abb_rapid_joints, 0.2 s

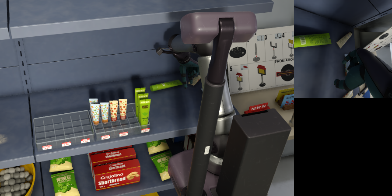R joints -15 28 -17 94 -24 56 52, 525 -59 933, -38 -5 -92, 67 -70 -24, 33, tips 15 14 125, 15 80 125, 7 44 74, -10 40 66, -21 39 60. Torso joints 609. Base. Camera -769 577 1967, 74 -25 -62, -29 -96 4
MoveAbsJ [-15.1,27.7,-16.9,94.3,-23.9,55.6,51.7], vmax, fine, tool0;
g_MoveTo 32.8;
Set_thumb [15.4,13.8,124.6];
Set_index [15.1,79.6,124.9];
Set_middle [6.6,43.5,73.8];
Set_ring [-9.6,40.4,65.8];
Set_little [-21.2,38.9,59.7];
Set_torso [609.4];
Set_base [0.0,0.0,0.0];

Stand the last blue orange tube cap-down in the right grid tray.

MoveAbsJ [-15.3,40.7,-24.3,82.5,-24.9,73.3,65.6], vmax, fine, tool0;
g_MoveTo 33.2;
Set_thumb [15.6,14.2,124.6];
Set_middle [6.2,43.6,73.3];
Set_ring [-9.7,40.5,65.8];
Set_little [-20.9,38.9,59.5];
Set_base [-0.1,0.0,0.0];
